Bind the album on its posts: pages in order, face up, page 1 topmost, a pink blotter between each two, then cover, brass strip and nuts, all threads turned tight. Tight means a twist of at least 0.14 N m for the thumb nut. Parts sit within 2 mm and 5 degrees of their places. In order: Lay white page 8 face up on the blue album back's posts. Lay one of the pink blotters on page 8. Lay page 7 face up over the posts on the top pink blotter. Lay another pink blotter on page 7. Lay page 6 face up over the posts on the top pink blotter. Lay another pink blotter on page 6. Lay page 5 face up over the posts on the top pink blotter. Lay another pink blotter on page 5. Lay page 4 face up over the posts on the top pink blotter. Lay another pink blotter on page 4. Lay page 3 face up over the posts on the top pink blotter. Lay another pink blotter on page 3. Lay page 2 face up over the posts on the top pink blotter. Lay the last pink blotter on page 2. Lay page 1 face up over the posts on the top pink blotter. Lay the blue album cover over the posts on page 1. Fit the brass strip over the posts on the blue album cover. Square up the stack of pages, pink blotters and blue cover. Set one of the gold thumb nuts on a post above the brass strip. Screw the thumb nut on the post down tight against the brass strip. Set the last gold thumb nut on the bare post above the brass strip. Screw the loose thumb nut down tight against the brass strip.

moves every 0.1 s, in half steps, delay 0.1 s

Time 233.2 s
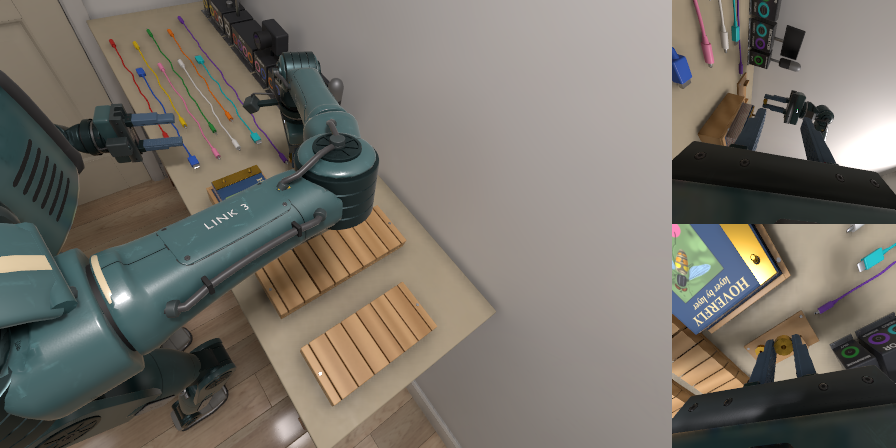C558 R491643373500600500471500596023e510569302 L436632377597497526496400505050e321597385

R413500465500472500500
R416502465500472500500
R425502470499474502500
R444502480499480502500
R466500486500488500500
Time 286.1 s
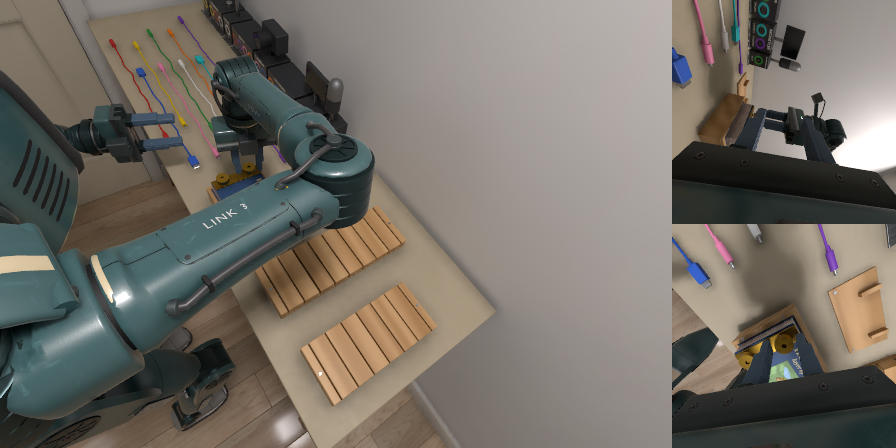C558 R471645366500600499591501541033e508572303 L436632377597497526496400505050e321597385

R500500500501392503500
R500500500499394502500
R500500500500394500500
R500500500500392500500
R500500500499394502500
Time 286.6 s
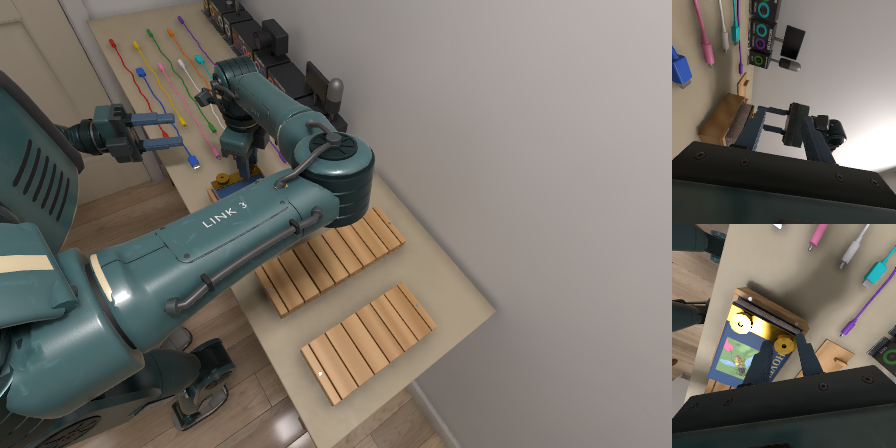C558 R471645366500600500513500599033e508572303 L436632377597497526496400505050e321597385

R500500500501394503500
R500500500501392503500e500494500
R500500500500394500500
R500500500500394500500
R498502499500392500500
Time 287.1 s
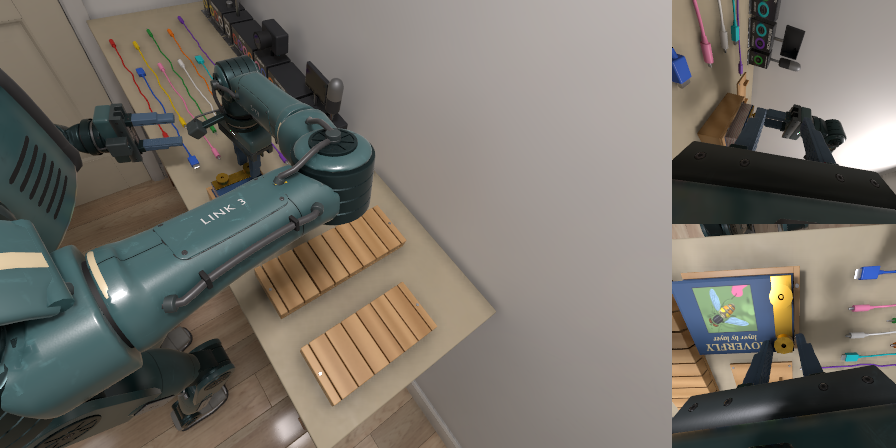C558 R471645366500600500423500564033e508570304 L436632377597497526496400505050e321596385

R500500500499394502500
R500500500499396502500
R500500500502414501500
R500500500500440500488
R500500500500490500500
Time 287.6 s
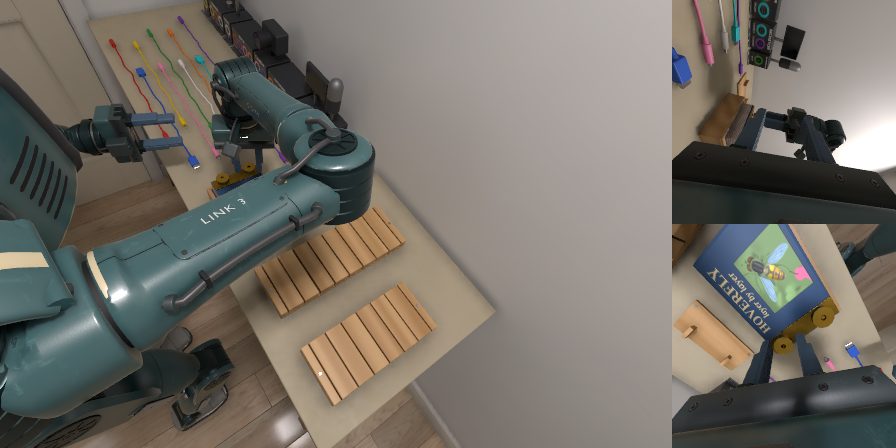C558 R471645366500600500402500479033e508570304 L436632377597497526496400505050e321596385

R500500500500538500500
R500500500500576500500
R500500500500598500500
R500500500500604500497
R500500500500606500500
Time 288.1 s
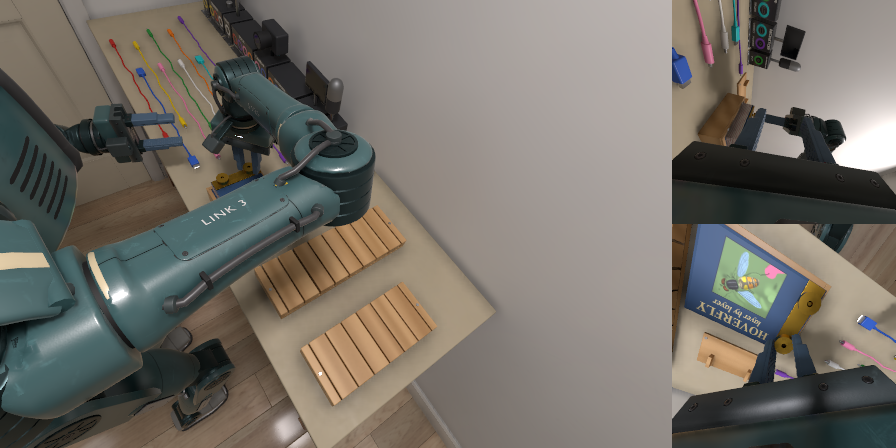C558 R471645366499600500406499533024e508571303 L436632377597497526496400505050e321596385

R500500500501608498500e499498502
R500500500501608498500
R500500500500606500500
R500500500500606500500
R500500500501608498500
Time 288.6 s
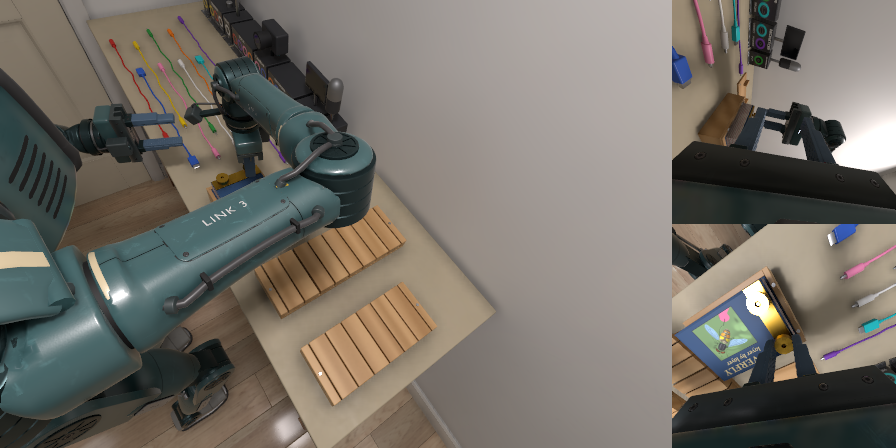C558 R471645366500600500478500598024e508571303 L436632377597497526496400505050e321596385

R500500500501608498500e499500502
R500500500500606500500
R499500502500606500500
R500500500501608498500
R500500500501608498500
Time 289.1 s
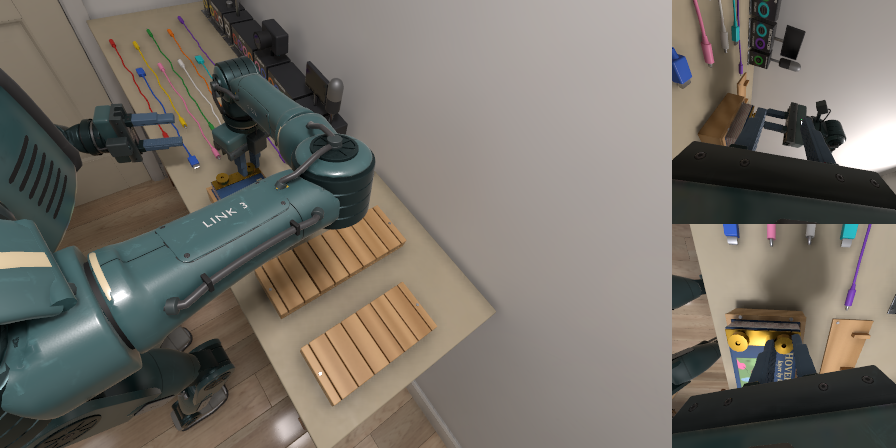C558 R471645366500600500572500570024e508572303 L436632377597497526496400505050e321596385

R500500500500606500500e499500502
R500500500501606498500
R500500500501606498500
R500500500501608498500
R500500500501608498500
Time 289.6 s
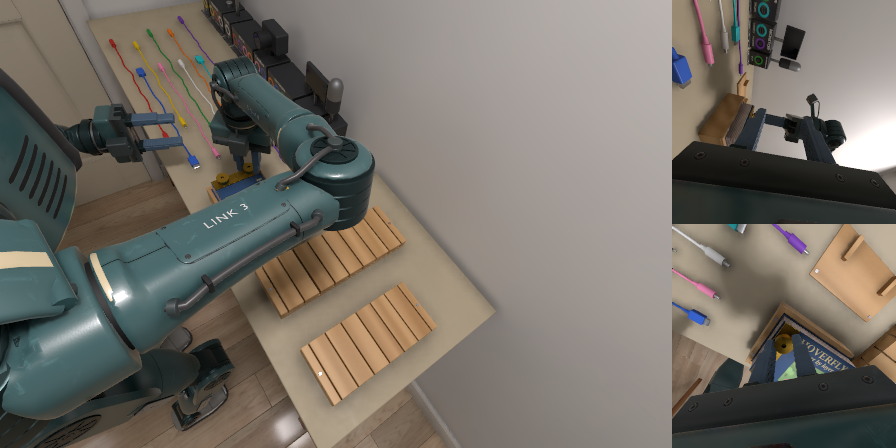C558 R471645366500600500597500476024e508573303 L436632377597497526496400505050e321596385

R500500500500606500500
R500500500500606500500
R500500500501608498500e499500502
R500500500501608498500
R500500500500606500500
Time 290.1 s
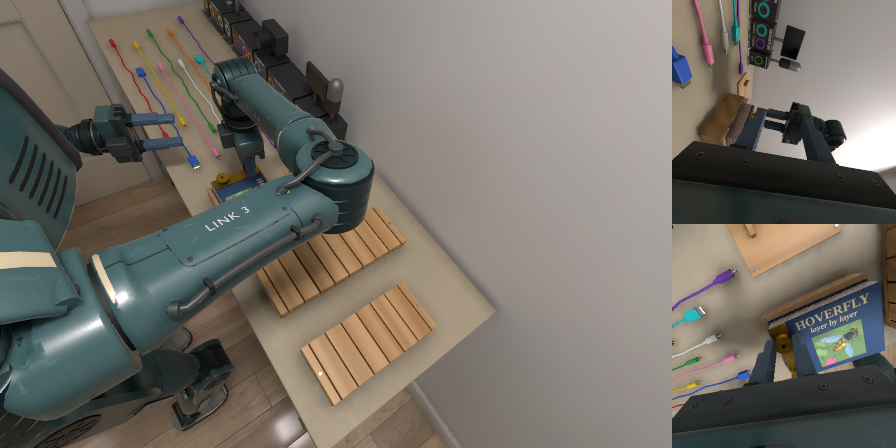C558 R471645366500600500531500405024e508574303 L436632377597497526496400505050e321596385

R500500500500606500500
R500500500500604500500
R500500500500586500500
R500500500500564500500
R500500500500534500500
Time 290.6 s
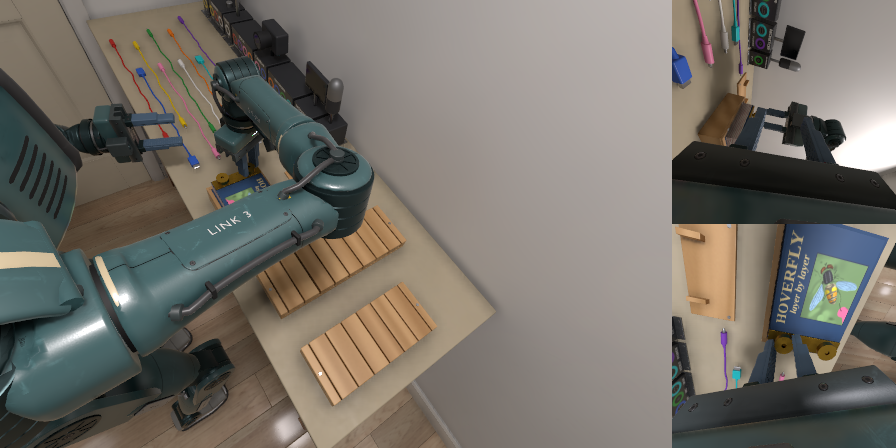C558 R471645367500600500444500417024e508576302 L436632377597497526496400505050e321596385

R500500500500510500500
hold
hold
R500500500500476500509
R500500500500448500500
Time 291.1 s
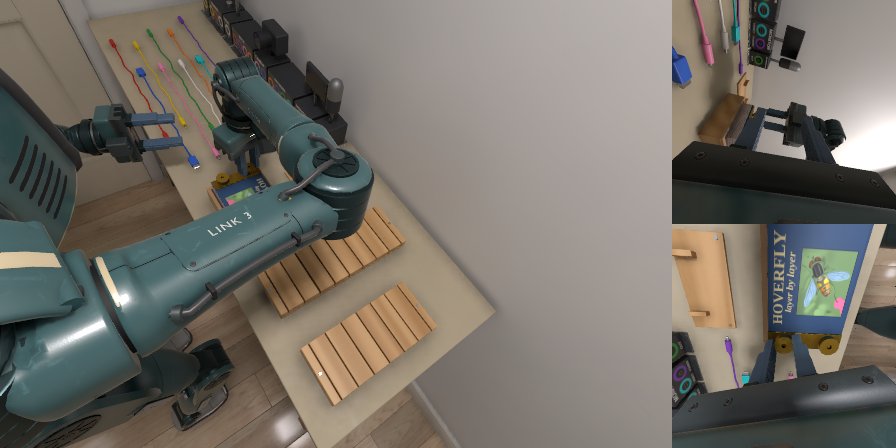C558 R471645367499600500442499418028e508576302 L436632377597497526496400505050e321596385

R500500500500422500500
R500500500500404500500
R500500500500396500500
R500500500499394502500
R500500500499394502500
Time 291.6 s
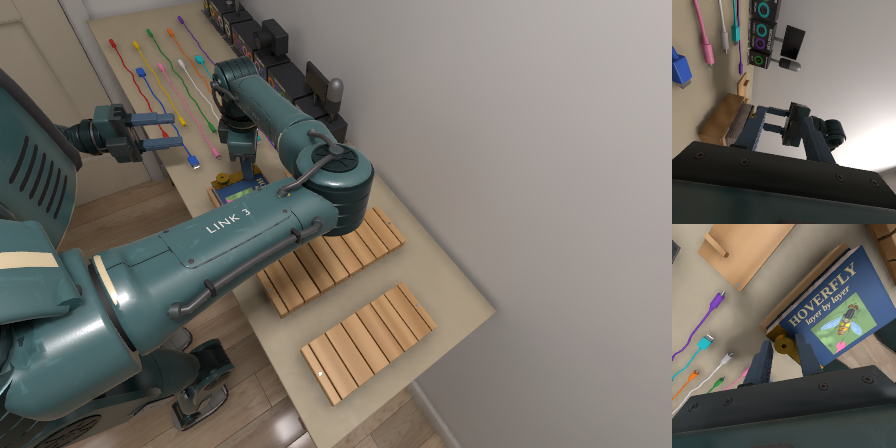C558 R471645366500600500516500401033e508575303 L436632377597497526496400505050e321596385

R500500500499394502500
R498500499499392502500
R500500500502394501500
R500500500502394501500
R500500500499394502500
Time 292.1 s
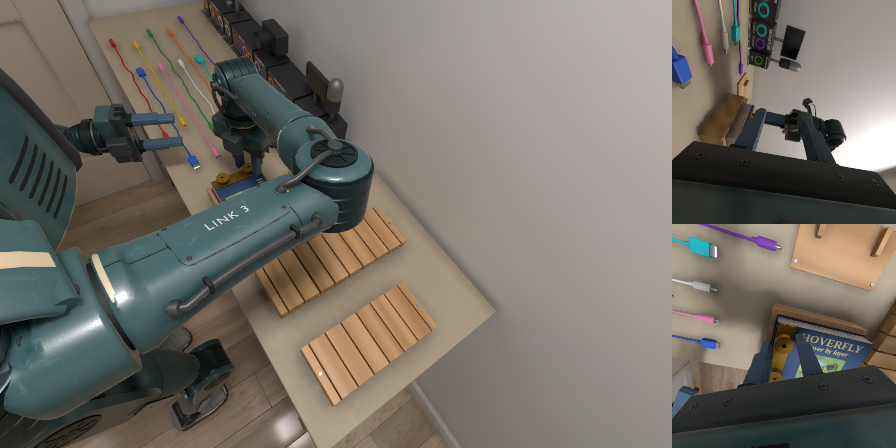C558 R471646366500600500592500462033e508574303 L436632377597497526496400505050e321596385

R500500500499394502500
R500500500499394502500
R500500500500394500500
R500500500502392501500
R500500500499392502500
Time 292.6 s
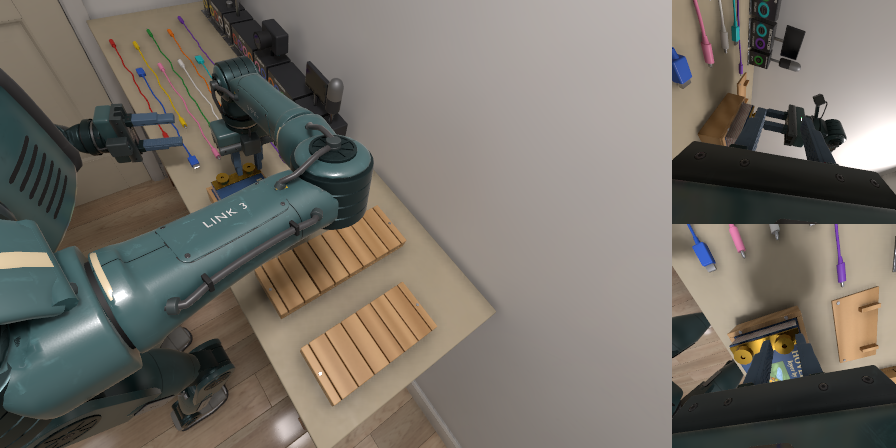C558 R470646366500600499581500558033e508573303 L436632377597497526496400505050e321596385

R500500500499394502500
R500500500499394502500
R500500500499394502500
R500500500499394502500
R500500500501392503500
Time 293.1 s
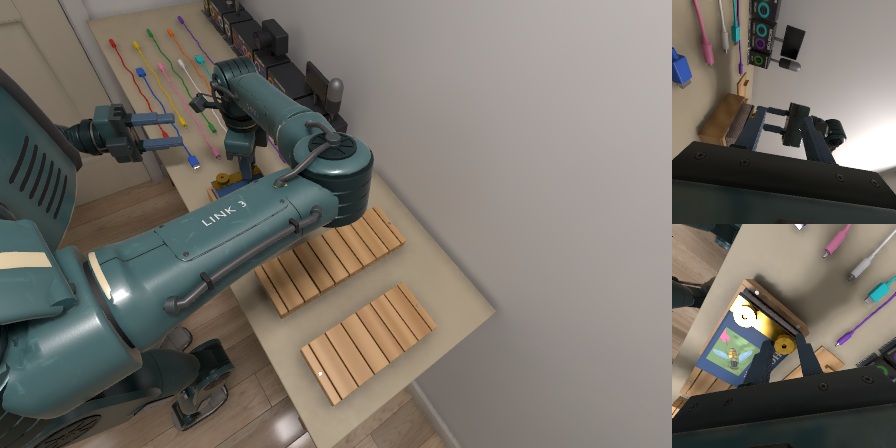C558 R471646366500600499484501599033e508572304 L436632377597497526496400505050e321596385

R500500500501392503500
R500500500500394500500
R500500500500394500500
R500500500499394502500
R500500500499394502500
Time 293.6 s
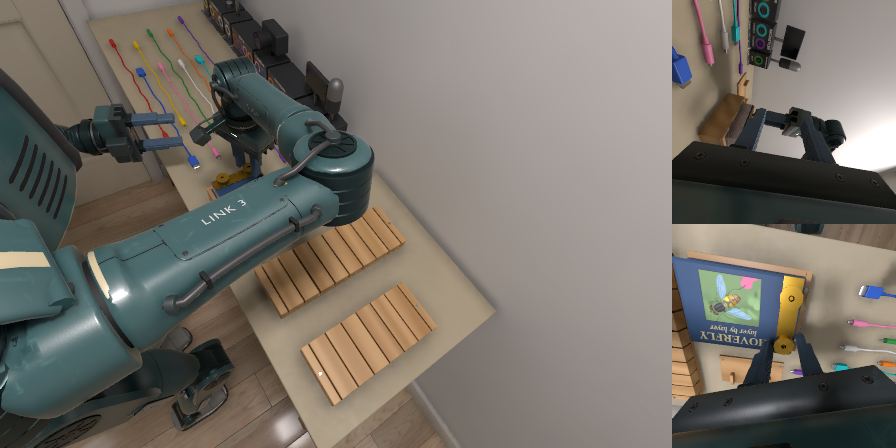C558 R470646366500600500412500547033e508571304 L436632377597497526496400505050e321596385

R500500500500396500500
R500500500500414500500
R500500500500442500489
R500500500500490500500
R500500500500538500500
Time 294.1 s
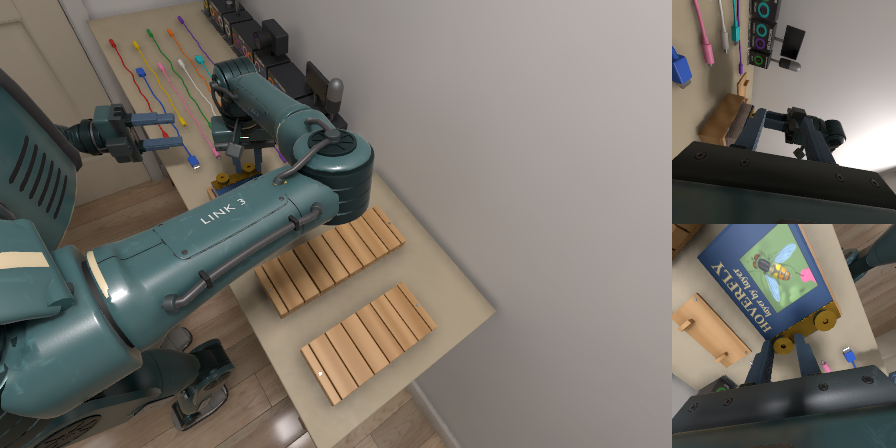C558 R471646366500600500403500476026e508571304 L436632377597497526496400505050e321596385

R500500500500576500500
R500500500500596500500
R500500500500604500497e501498498
R500500500500608500500
R500500500501608498500
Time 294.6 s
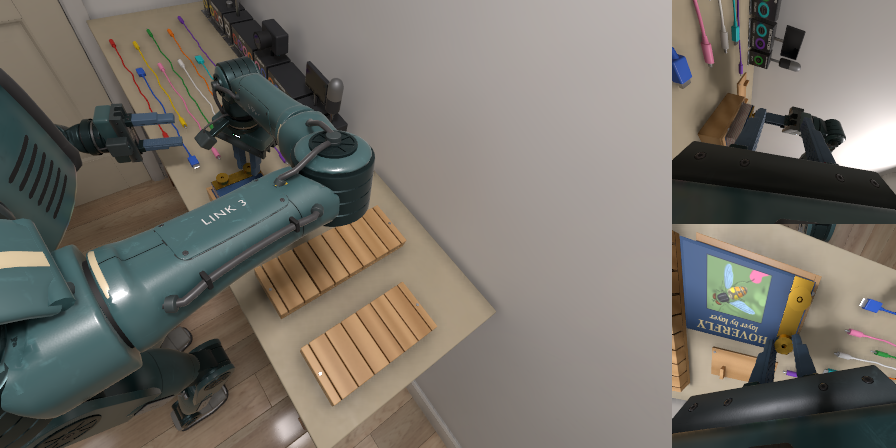C558 R471646366499600500421500561024e508571303 L436632377597497526496400505050e321596385

R500500500501608498500
R500500500500606500500
R500500500500606500500
R500500500501608498500
R500500500501608498500e499498502
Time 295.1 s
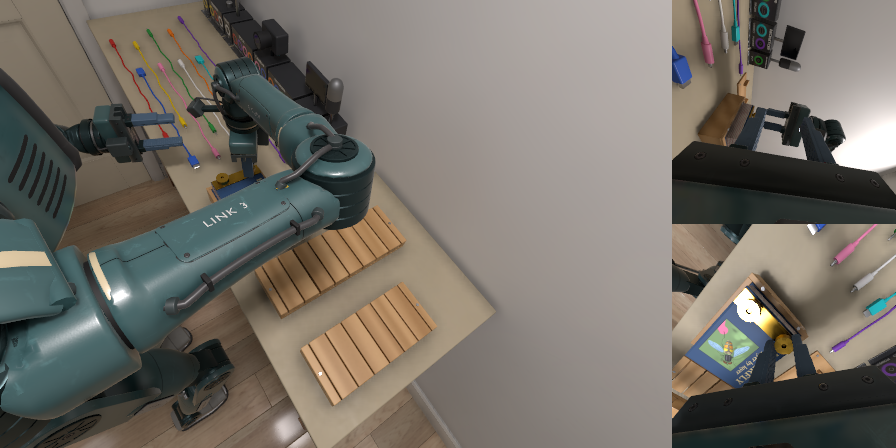C558 R471646366500600500499500600024e508572303 L436632377597497526496400505050e321596385

R500500500500608500500
R500500500500606500500
R500500500501606498500
R500500500501606498500
R500500500500608500500
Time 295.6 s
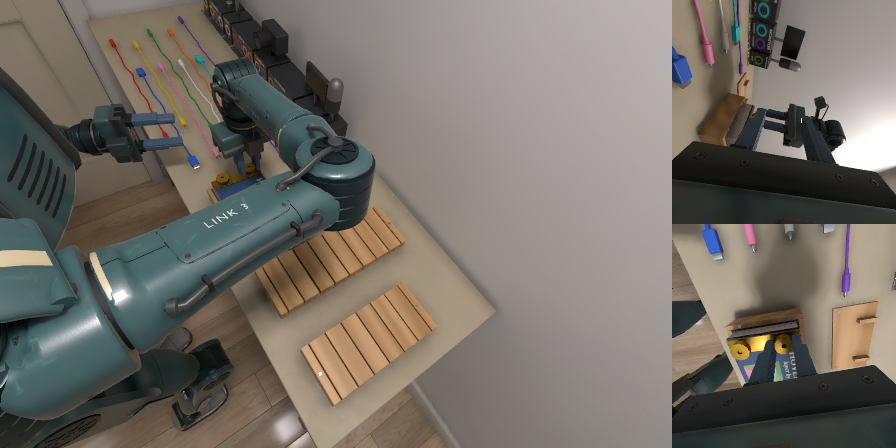C558 R471646366500600500585500553024e508573303 L436632377597497526496400505050e321596385

R500500500500608500500e501496503
R500500500501606498500
R500500500501606498500
R500500500500608500500
R500500500500608500500
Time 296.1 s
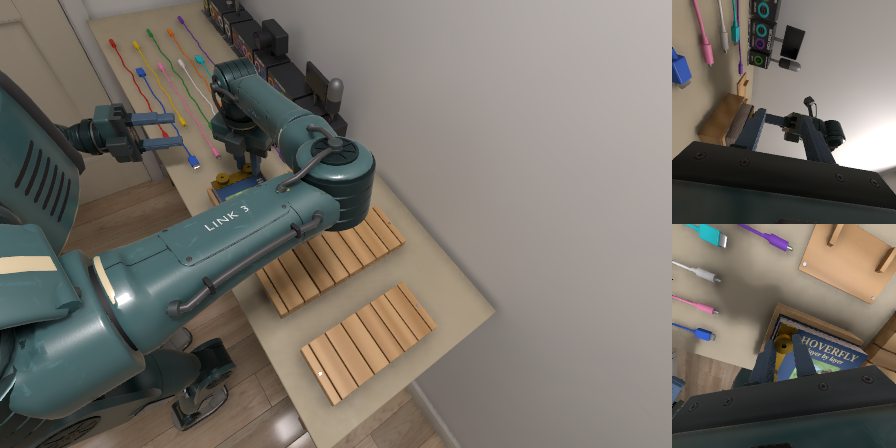C558 R471646366500600500590500456024e508573303 L436632377597497526496400505050e321597386

R500500500499608497500
R500500500499606497500
R500500500501606498500
R500500500500608500500
R500500500500608500500
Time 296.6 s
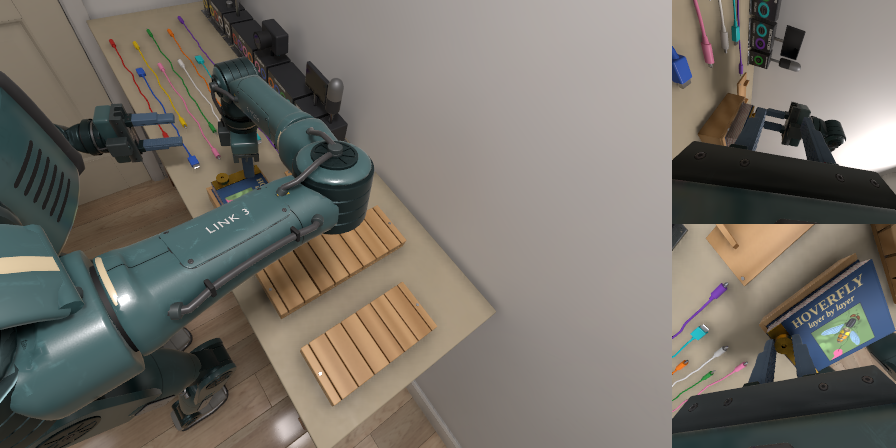C558 R471646366501600500510500400024e508574303 L436632377597497526496400505050e321597386

R500500500501604498500
R500500500501586498500
R500500500500562500500
R500500500500534500500
R500500500500512500500
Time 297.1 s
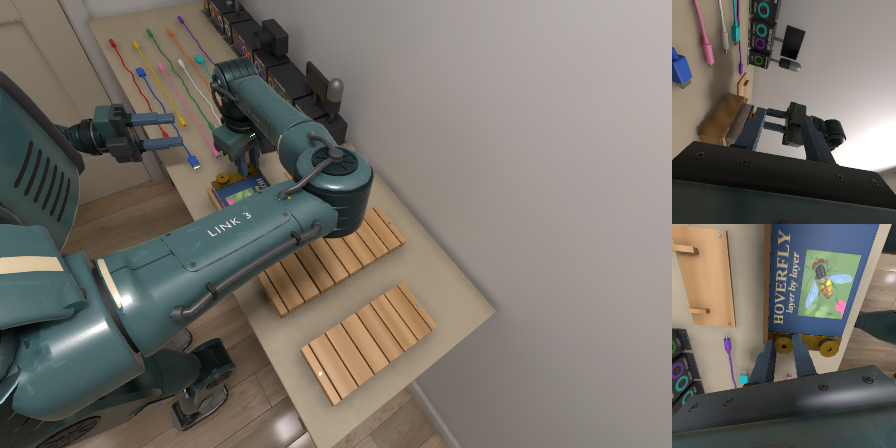C558 R471646366500600500437500422024e508576303 L436632377597497526496400505050e321597386

hold
hold
R500500500500476500509
R500500500500448500500
R500500500499422502500
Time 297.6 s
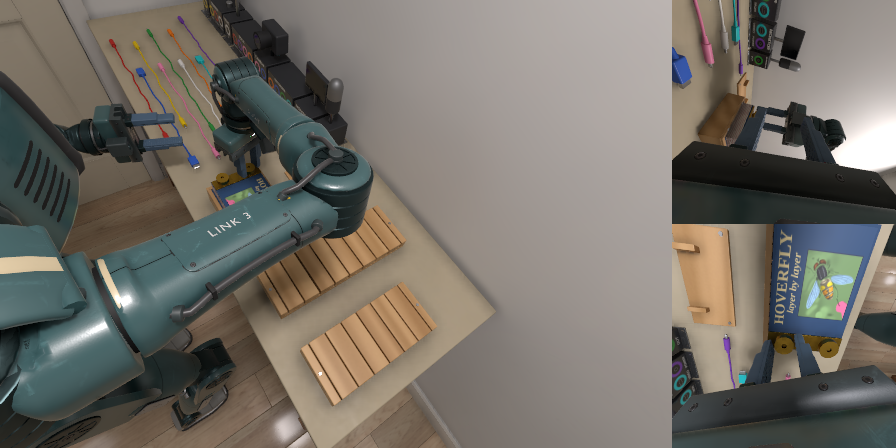C558 R471646366500600500445500416033e508576303 L436632377597497526496400505050e321597386

R500500500499402502500
R500500500499394502500
R498500499499392502500
R500500500500394500500
R500500500500394500500
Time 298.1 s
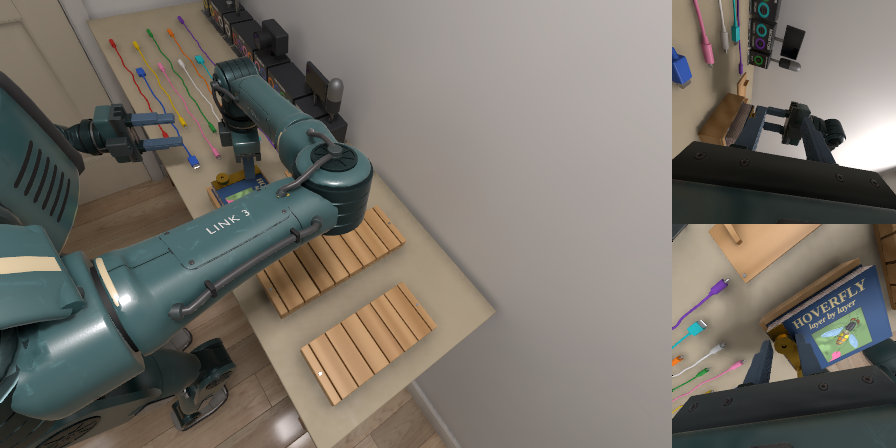C558 R471646366500600499535499406033e508575303 L436632377597497526496400505050e321597386

R500498500499392502500
R500498500499392502500
R500500500501394503500
R500500500499394502500
R500500500499392502500
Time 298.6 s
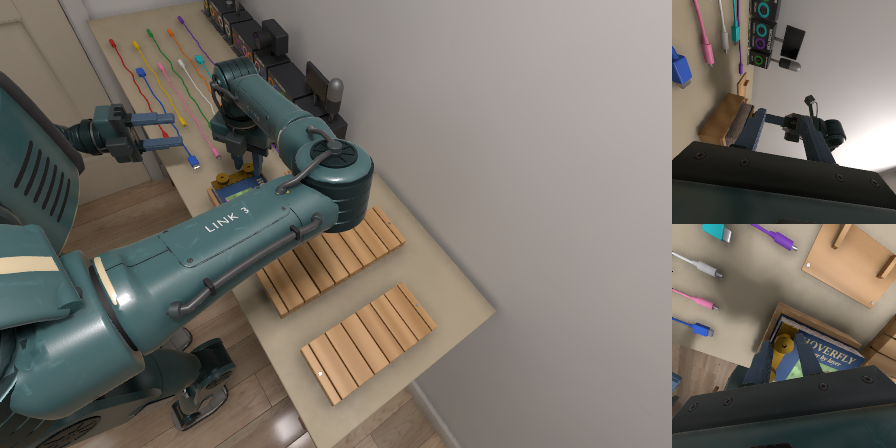C558 R471646366500600499598500480033e508574303 L436632377597497526496400505050e321597386

R500500500499392502500
R500500500499394502500e499488502
R500500500499394502500
R500500500499392502500
R500502500501392503500
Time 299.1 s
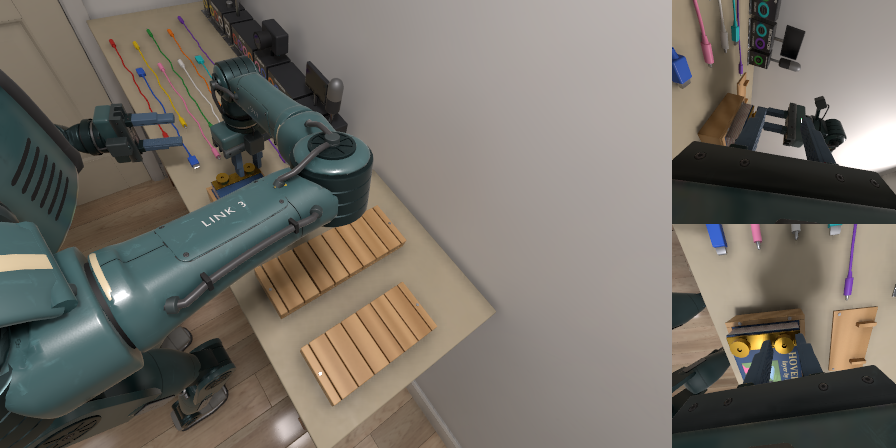C558 R471646366500600499568501573033e508572304 L436632377597497526496400505050e321596385

R500500500502392501500
R500500500500394500500
R502500501499394502500
R502500501499394502500
R500500500499392502500
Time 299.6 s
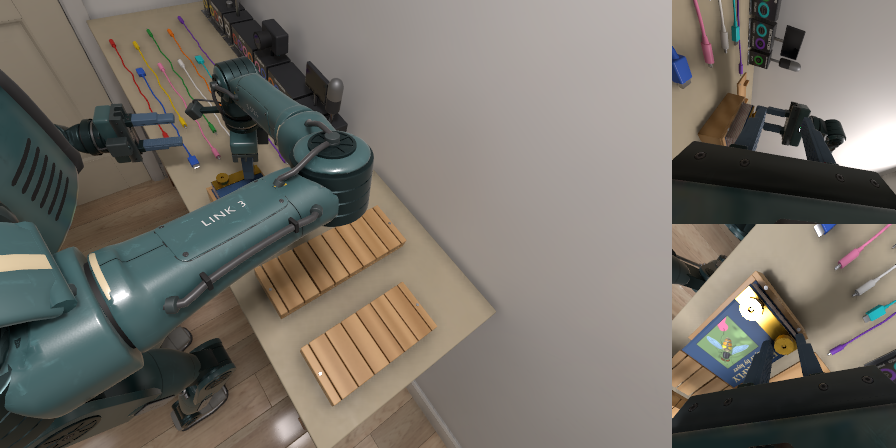C558 R471646367500600500473500596033e508571304 L436632377597497526496400505050e321596385

R498500499500392500500
R500500500500394500500
R500500500499394502500
R500500500499394502500
R500500500499396502500
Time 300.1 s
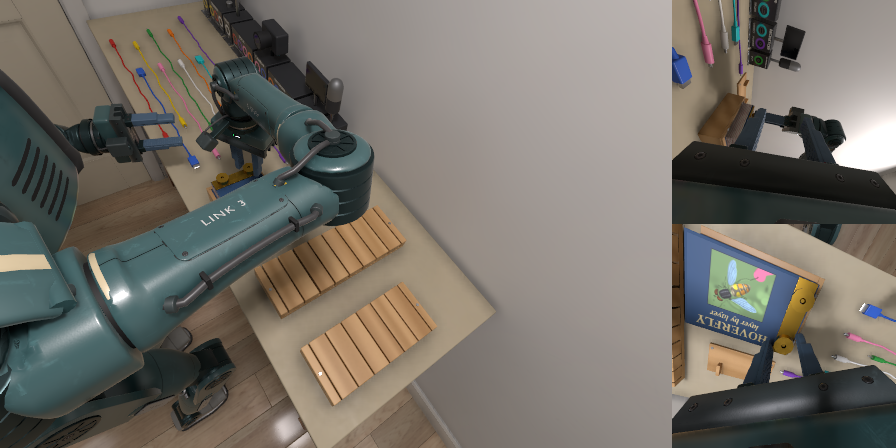C558 R471646366500600500404500528033e508571304 L436632377597497526496400505050e321596385

R500500500500414500500
R500500500500440500489
R500500500500490500500
R500500500500538500500
R500500500500574500500
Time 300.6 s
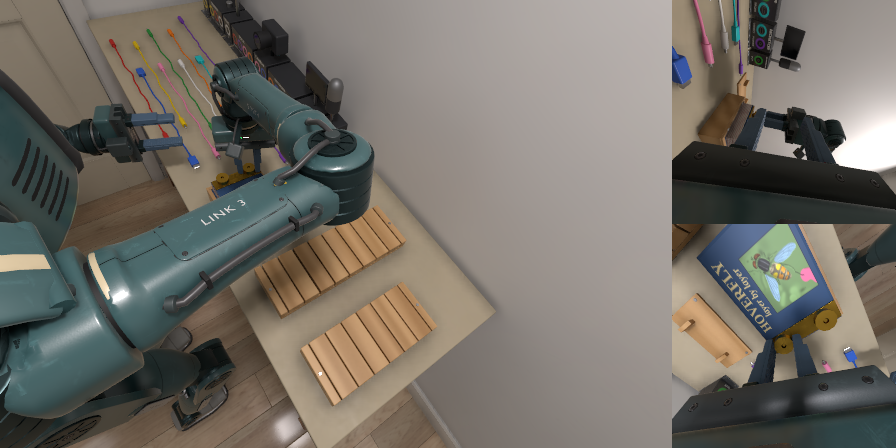C558 R471646366500600500402500482025e508571304 L436632377597497526496400505050e321596385

R500500500500598500500
R500500500500606500496
R500500500500608500500e499496502
R498500499501606498500
R498500499501606498500
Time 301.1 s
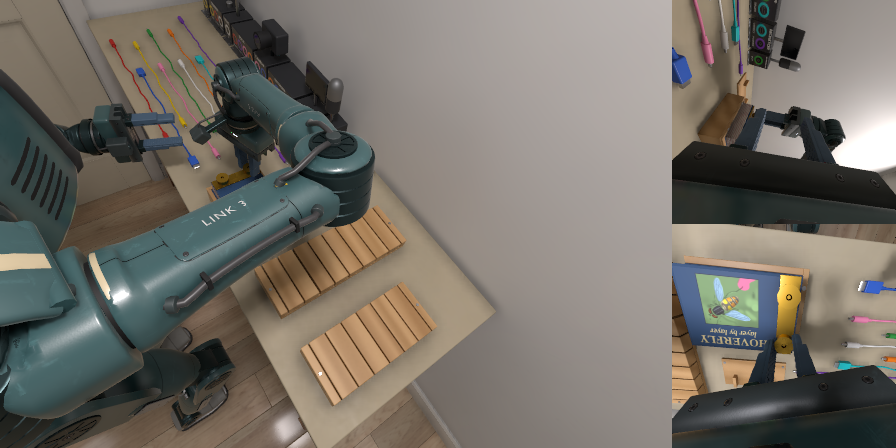C558 R471646367500600500427500568024e508571304 L436632377597497526496400505050e321596385

R498500499500606500500
R498500499500606500500
R500500500500606500500
R500500500500608500500
R500500500500608500500
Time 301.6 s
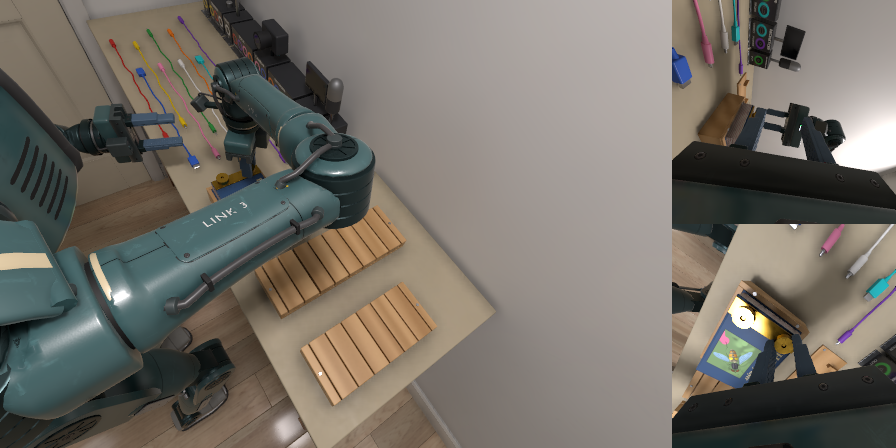C558 R471646366500600500518500598024e508572303 L436632377597497526496400505050e321596385

R500500500500606500500
R500500500500606500500
R500500500501608498500
R500500500500486500500
hold
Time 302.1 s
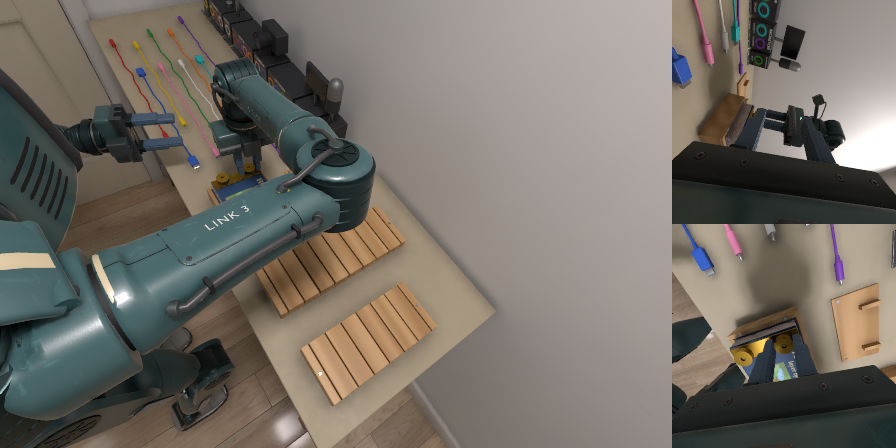C558 R471646366500600501588500547025e508573303 L436632377597497526496400505050e321596385

hold
hold
hold
R500500500500514500492
R500500500500526500500
R500500500500520500500
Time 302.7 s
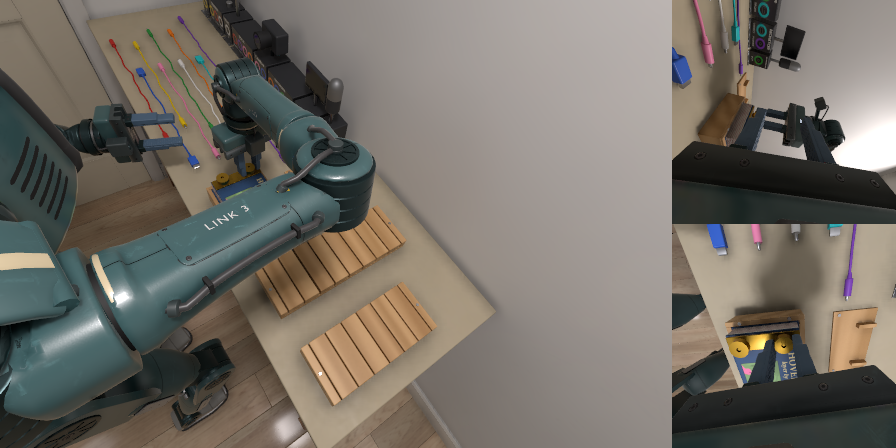C558 R471646366499600500577500564024e508573303 L436632377597497526496400505050e321596385

hold
R500500500500502500504
hold
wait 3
R500500500500514500500
R500500500500524500500
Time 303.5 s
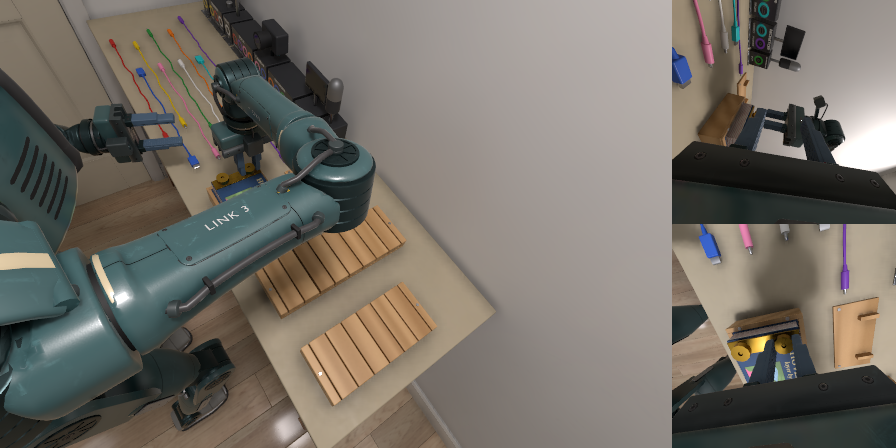C558 R471646367499600500582500557023e508573303 L436632377597497526496400505050e321596385

R500500500500518500500
hold
hold
R501500498500502500513
hold
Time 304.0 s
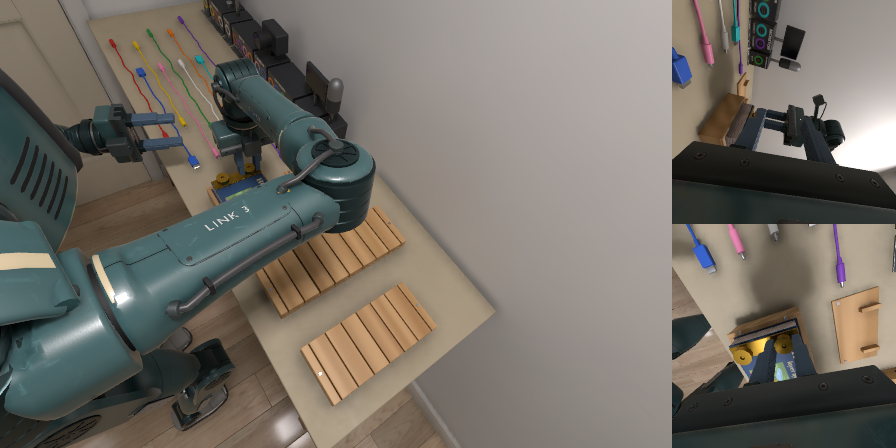C558 R471646367499600500587500549024e508573303 L436632377597497526496400505050e321596385

R500500500
hold
R500498500
R500488500
R498474499
R501450491
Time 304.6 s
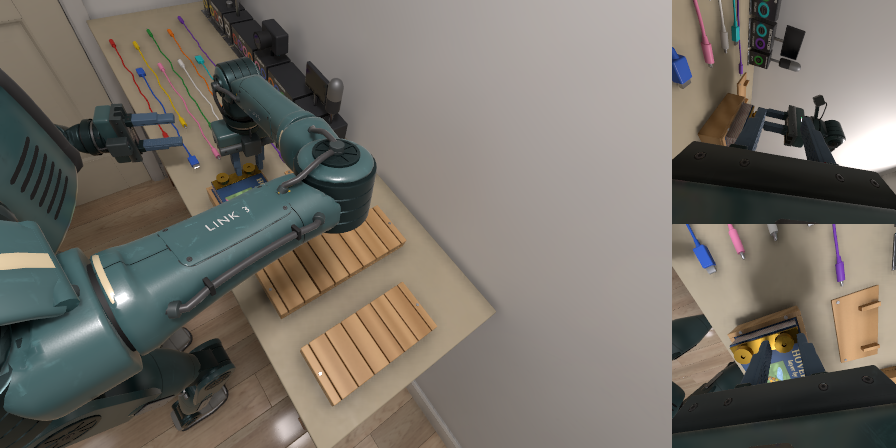C558 R471644366499600501588500548036e509572302 L436632377597497526496400505050e321596385

R502432478
R502434454
R501446437500500500524
R502468443
R501486461
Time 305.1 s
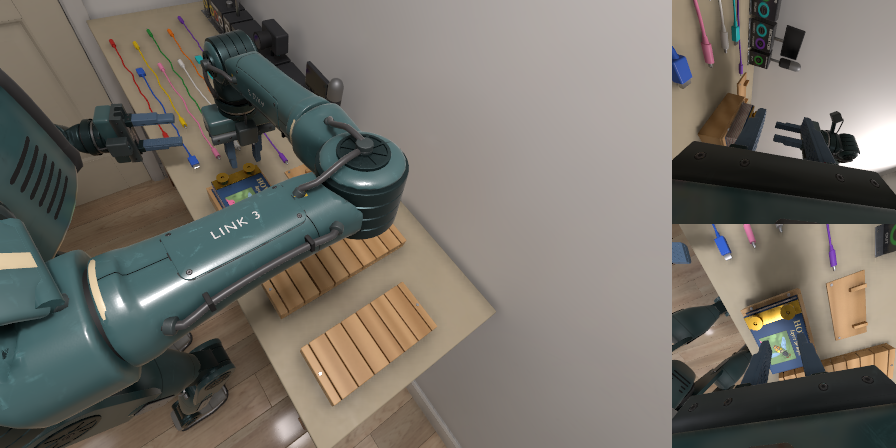C558 R471629357500600501588500548036e515564295 L436632377597497526496400505050e321596385

R500496481
hold
hold
hold
hold
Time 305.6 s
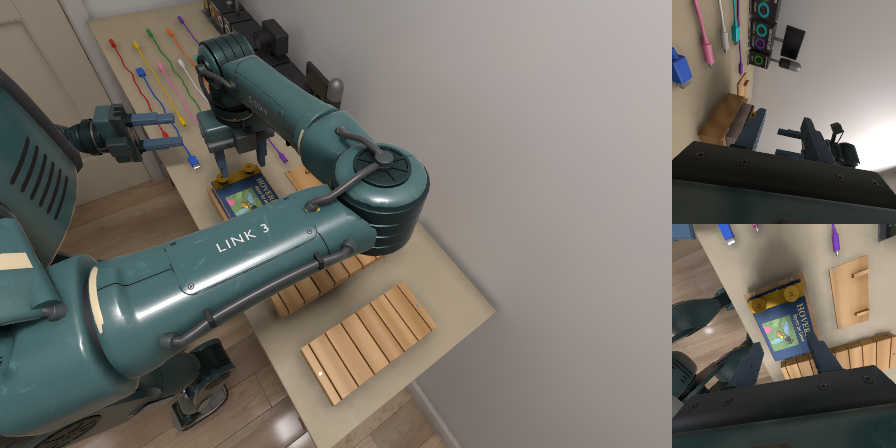C558 R471628352500600501588500548060e517563291 L436632377597497526496400505050e321596385

hold
hold
hold
hold
hold
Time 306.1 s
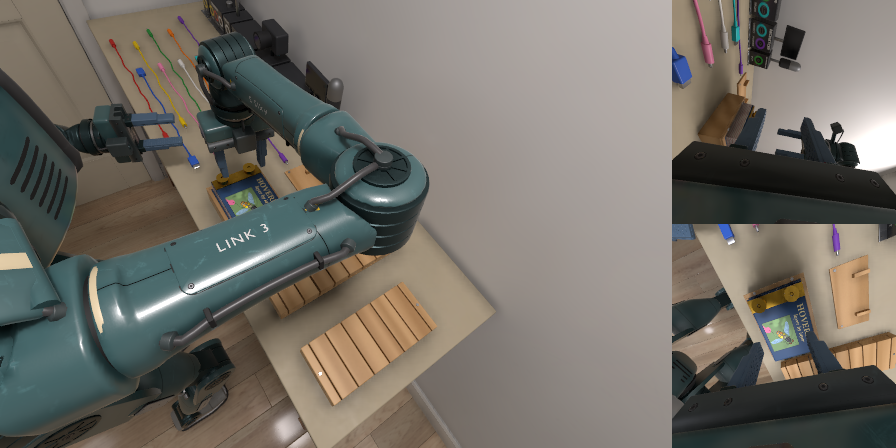C558 R471628352500600500588500548060e517563292 L436632377597497526496400505050e321596385

done
